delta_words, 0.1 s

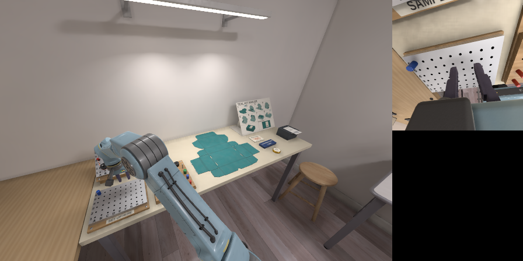R -381 547 453, 0 100 0, 91 0 42, 28. Camera 610, 0 50 87, 100 0 0

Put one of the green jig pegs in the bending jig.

R right 49 away 21 tipaway 0
